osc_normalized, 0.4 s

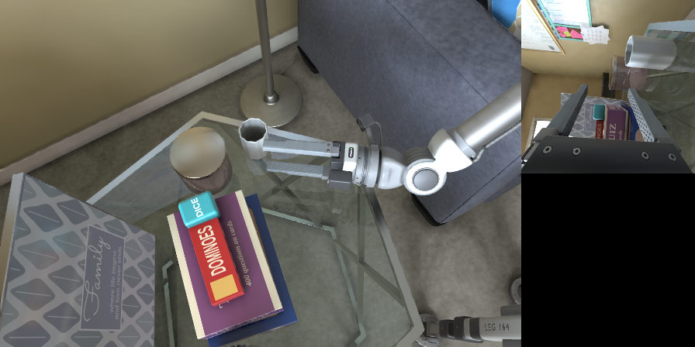R 637 -181 703, 100 2 -2, -2 0 -100, 70. Camera 555 101 1292, 15 -38 -91, -98 -17 -9

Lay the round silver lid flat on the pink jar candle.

done
